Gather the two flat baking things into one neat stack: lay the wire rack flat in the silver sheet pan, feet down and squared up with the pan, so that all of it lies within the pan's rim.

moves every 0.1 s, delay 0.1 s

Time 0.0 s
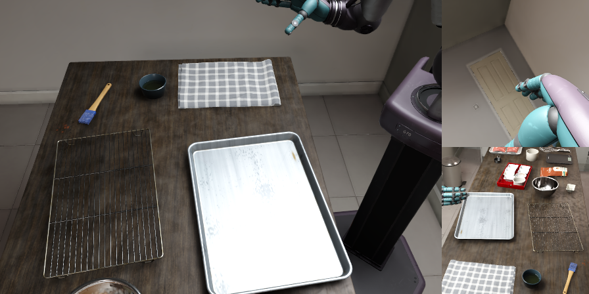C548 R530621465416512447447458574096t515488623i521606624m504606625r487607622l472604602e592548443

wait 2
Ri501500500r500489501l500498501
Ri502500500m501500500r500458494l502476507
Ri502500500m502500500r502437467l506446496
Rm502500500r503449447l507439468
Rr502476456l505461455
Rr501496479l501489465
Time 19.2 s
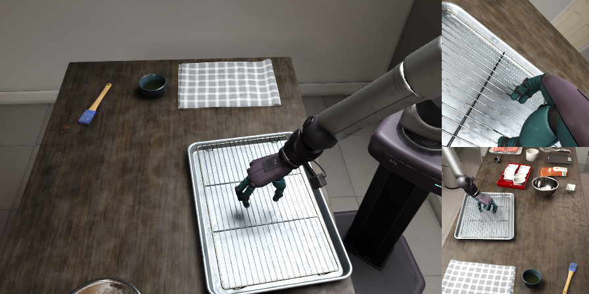C548 R523705388499600500401499486060t515511624i523584626m506588625r490543556l478541551e594581371

hold
hold
R500498501
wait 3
R501500501t502529495r500500499
Rt502524497i499489499m500487498r500499501l500500501
Rt501508500i500498500m500495499r500500503l501498503
Rt500495500i500505500m500502500r500498508l501498505
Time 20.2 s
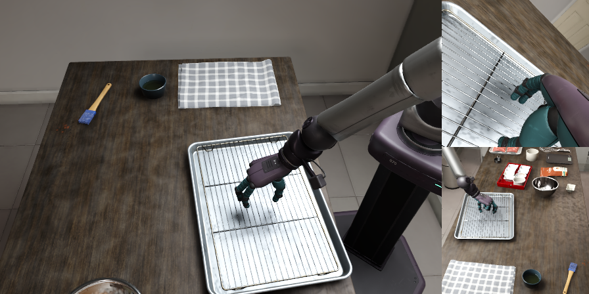C548 R523705388499600500401499486061t515510625i523584626m506588625r490542558l478540553e594581371

Rt500492500i500507500m500503500r500499505l501498507
Rt500491500i500507500m500504500
Rt500491499m500502500r500500502l500500503
Rt501493499
Rt501495499r500500502
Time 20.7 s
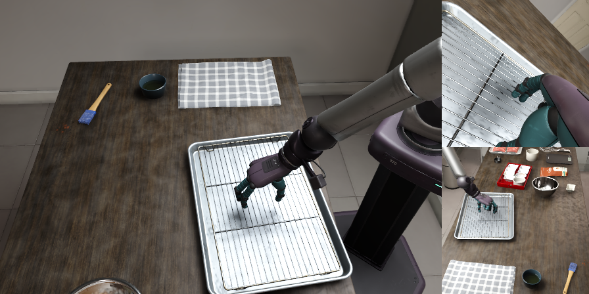C548 R523705388499600500401499486075t515500624i523591626m506591625r490541564l478539559e594581371

Rt501498500
Rt500502500i501501499r500499501
Rt500503500r500499501
hold
R500497501t499502500
R501494501i499500501
R501484501500500502500
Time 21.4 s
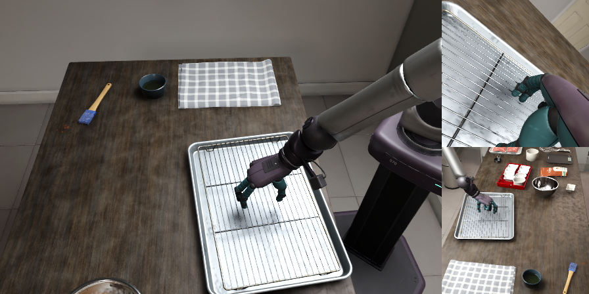C548 R523704388499600500401499486074t515502624i524592625m506591625r490540566l478539559e594581372

R502472501499500505500
R501457501499500510500i500499500
R501445501498501515500
R501439501497501518500e557480514
R500438500497501519500e558486507
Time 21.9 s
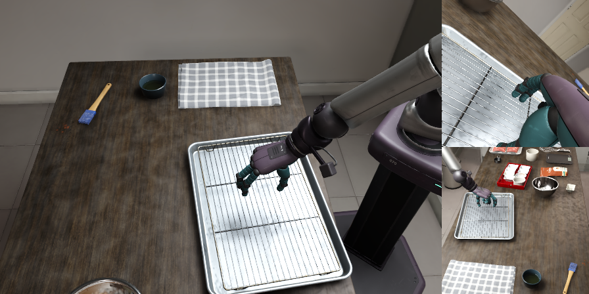C548 R523688388485599499402485487073t515503624i523591626m506591625r490540566l478539559e609573376

R498444500497501518500e551494499
R497454500498501515500e542502491
R497469500499500511500e529505490
R498483500e516504492
Re506503496
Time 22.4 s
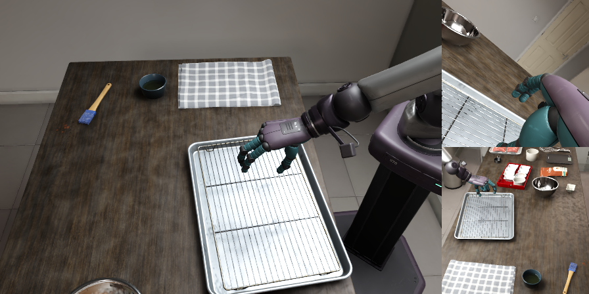C548 R521671387467594496406467488073t515503624i524591626m506591625r490540566l478539559e625572376

R499497501
hold
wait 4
R499500501
hold
hold
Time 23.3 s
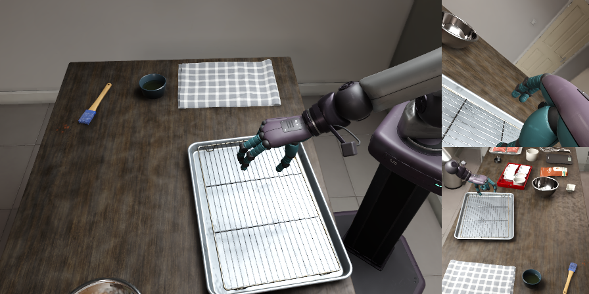C548 R521671387466594496407466488073t515503624i524591626m506591625r490540566l478539559e625572375

hold
hold
hold
hold
hold
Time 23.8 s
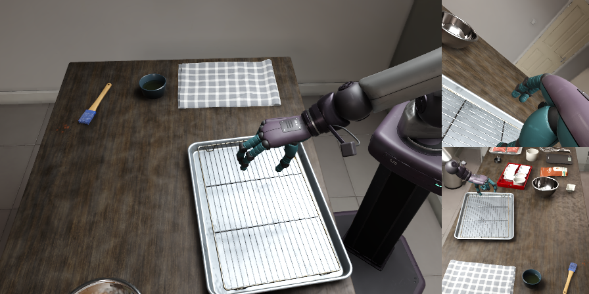C548 R521671387466594496407466488073t515503624i524591626m506591625r490540566l478539559e625572375

hold
hold
hold
hold
hold
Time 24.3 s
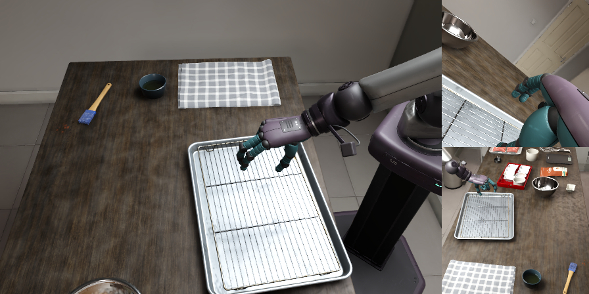C548 R521671387466594496407466488073t515503624i524591626m506591625r490540566l478539559e625572375

done
